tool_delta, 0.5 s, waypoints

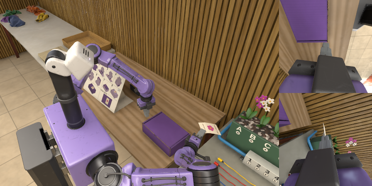R 308 862 719, 60 4 80, 7 -100 0, 0. L 14 867 868, 0 100 0, -90 0 -44, 0. Base. Camera 1043, -2 63 78, 100 3 0

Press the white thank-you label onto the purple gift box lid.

R671455420509566499500 L590370475500500476501
